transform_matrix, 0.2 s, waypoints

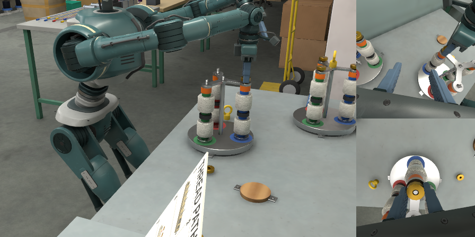R 527 37 258, 0 0 -100, 28 -96 0, 31. L 523 227 356, 47 -57 -67, -77 -64 0, 55. Base. Camera 773 -1269 698, -32 85 -41, 94 35 0
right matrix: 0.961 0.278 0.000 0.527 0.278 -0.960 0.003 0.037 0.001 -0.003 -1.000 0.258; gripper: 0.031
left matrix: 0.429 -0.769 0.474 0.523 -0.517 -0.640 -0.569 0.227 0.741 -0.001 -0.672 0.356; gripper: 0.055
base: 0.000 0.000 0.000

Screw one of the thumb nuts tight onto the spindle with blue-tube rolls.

right matrix: 0.985 -0.171 -0.007 0.527 -0.171 -0.985 0.002 0.035 -0.007 -0.001 -1.000 0.258; gripper: 0.000
left matrix: 0.429 -0.769 0.474 0.523 -0.517 -0.640 -0.569 0.226 0.741 -0.001 -0.672 0.356
